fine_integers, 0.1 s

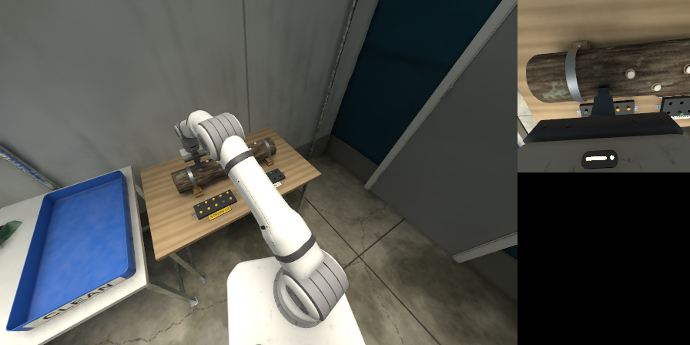R 655 342 155, 2 1 -100, 36 -93 0, 0. Camera -3 136 794, 66 -10 -74, -16 -99 0
65547,34185,15492,-30856,-5771,-269,0

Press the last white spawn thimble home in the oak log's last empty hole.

65522,34096,13490,-30907,-5781,-68,29
